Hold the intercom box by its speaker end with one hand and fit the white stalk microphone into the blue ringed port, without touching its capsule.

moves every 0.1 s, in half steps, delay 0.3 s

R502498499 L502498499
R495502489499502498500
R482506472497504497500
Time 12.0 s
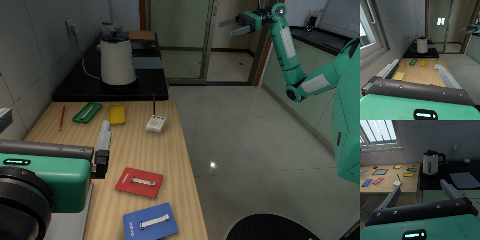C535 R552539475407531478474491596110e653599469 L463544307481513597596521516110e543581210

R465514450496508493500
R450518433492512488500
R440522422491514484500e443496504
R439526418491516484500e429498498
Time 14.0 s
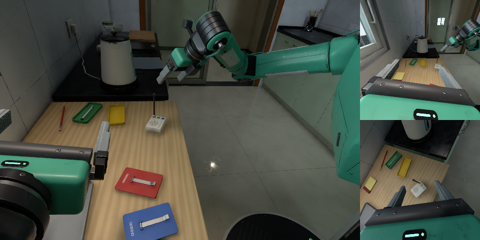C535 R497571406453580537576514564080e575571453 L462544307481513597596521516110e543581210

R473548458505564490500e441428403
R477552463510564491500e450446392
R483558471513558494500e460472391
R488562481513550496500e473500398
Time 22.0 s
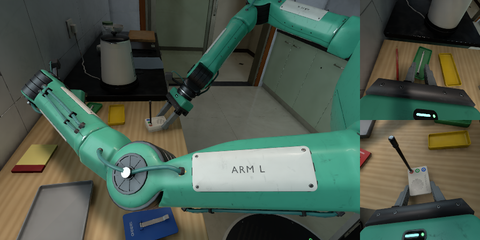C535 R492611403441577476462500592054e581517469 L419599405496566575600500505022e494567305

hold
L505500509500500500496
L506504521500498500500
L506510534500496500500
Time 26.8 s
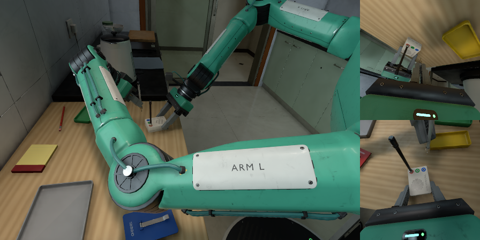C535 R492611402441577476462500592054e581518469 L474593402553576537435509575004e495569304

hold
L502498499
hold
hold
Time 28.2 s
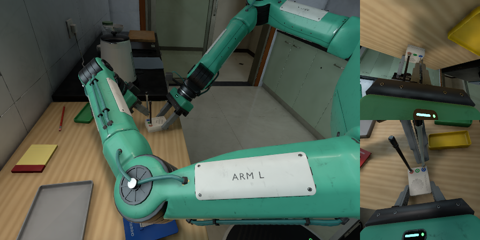C535 R492611402441577476462500592054e581518469 L479600401556575535447500585004e496573303

hold
hold
hold
hold
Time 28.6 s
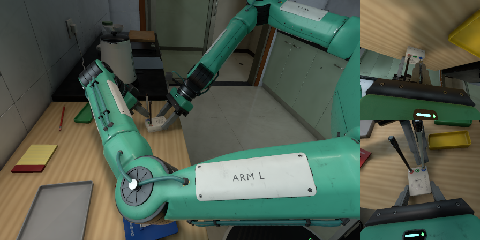C535 R492611402441577476462500593054e581518469 L479601401556575535447500585004e497574303

L502504499
L502508499
L502512499
L502512499
L502512499e499498502
L502514499
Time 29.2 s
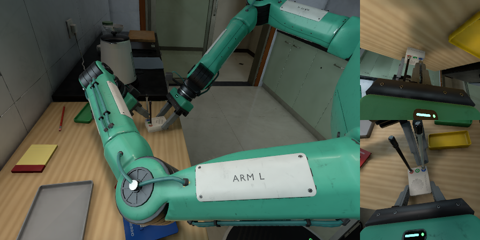C535 R492611402441577476462500593054e581518469 L479602401556575535447500585004e497574303

L502514499
hold
L502504499
L502500499
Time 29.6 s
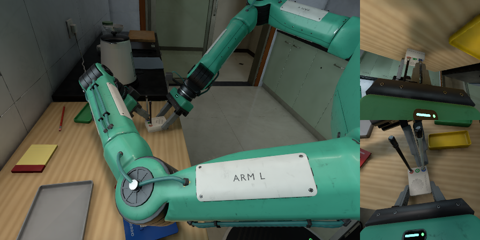C535 R492611402441577476462500593054e581518469 L479604401556575535447500585004e497574303

L502498499
L502494499
hold
hold
hold
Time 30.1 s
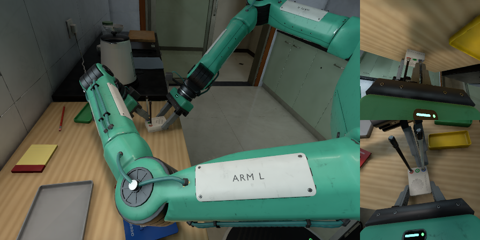C535 R492611402441577476462500593054e581518469 L479604401556575535447500585004e497574303

hold
R502500499
hold
hold
L502498499
L502500499500500500513
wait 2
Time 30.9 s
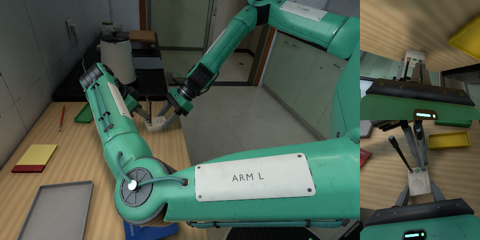C535 R492610402440577476462500592054e581518469 L479604401555576535447500585004e497574303

hold
R502498499500500500526 L502500499
hold
hold
hold
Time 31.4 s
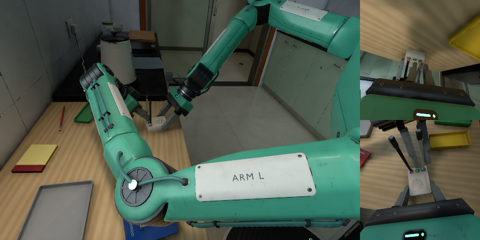C535 R492611402441577476462500593054e581517469 L479604401555576535447500585017e497574303

L499496496
L488486489
R504498499 L474470481
R516488504 L461448474
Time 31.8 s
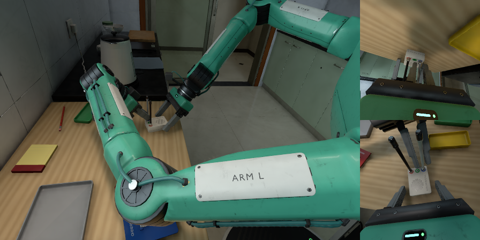C535 R492611402441577476462500593080e581517469 L479604401555576535447500585017e497574303

R527474509 L457430473
R537456514e530460516 L461420472
R542442517e538446518 L468422476
R540432516e543456521 L476434482
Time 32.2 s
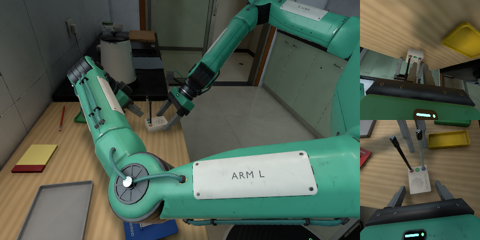C535 R494609403441577476462500593080e582517470 L472596397556575535447500585017e495571302

R532434511e540462518 L485454490
R521444508e530466510 L492476494
R513460502
R506480500
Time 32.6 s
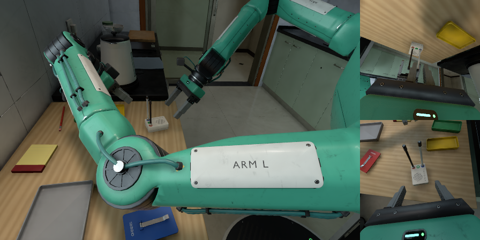C535 R502597406440577476462500593080e591509474 L466582393556575535447500585017e492562302

hold
R502498499
hold
hold
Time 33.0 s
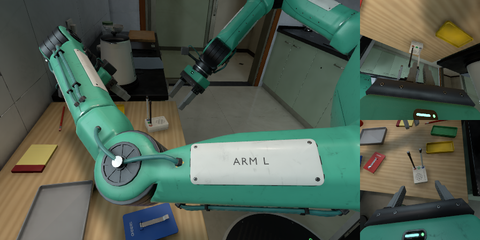C535 R504590407441577476462500593080e596503476 L465580392556575535447500585017e491560302

hold
hold
hold
hold
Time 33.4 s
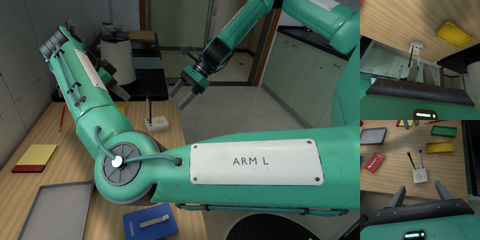C535 R504590407441577476462500593080e596503476 L465580392556575535447500585017e491560302

hold
hold
hold
hold
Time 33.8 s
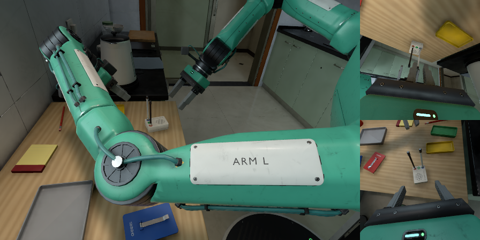C535 R504590407441577476462500593080e596503476 L465580392556575535447500585017e491560302

done
